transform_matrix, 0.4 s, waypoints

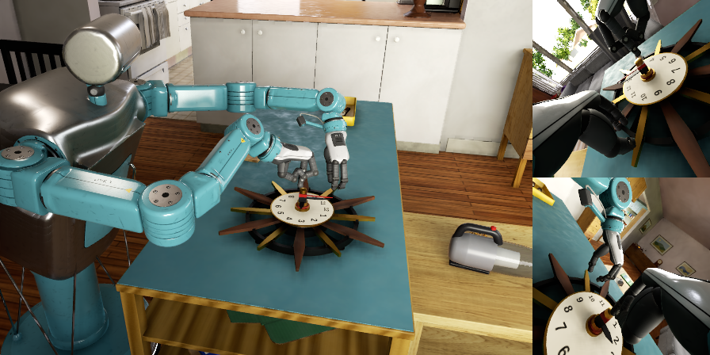R 664 95 117, 24 13 -96, 84 47 28, 0, tips 21 43 81, 19 39 121, 6 43 74. L 732 222 64, 0 0 -100, -41 91 0, 25, tips 16 -27 124, 21 -66 125, 4 -66 125. Base. Camera 772 -893 655, -18 87 -47, 98 21 1
right matrix: -0.492 0.836 0.244 0.664 0.871 0.474 0.134 0.095 -0.004 0.278 -0.961 0.117; gripper: 0.000; thumb: 0.021 0.043 0.081; index: 0.019 0.039 0.121; middle: 0.006 0.043 0.074
left matrix: -0.911 -0.412 0.002 0.732 -0.412 0.911 0.003 0.222 -0.003 0.002 -1.000 0.064; gripper: 0.025; thumb: 0.016 -0.027 0.124; index: 0.021 -0.066 0.125; middle: 0.004 -0.066 0.125
base: 0.000 0.000 0.000

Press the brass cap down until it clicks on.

right matrix: -0.492 0.836 0.243 0.662 0.871 0.474 0.133 0.093 -0.004 0.277 -0.961 0.121; thumb: 0.021 0.044 0.081; index: 0.017 0.046 0.124; middle: 0.006 0.044 0.075
left matrix: -0.911 -0.412 0.001 0.732 -0.412 0.911 0.003 0.222 -0.002 0.002 -1.000 0.062; index: 0.022 -0.067 0.125
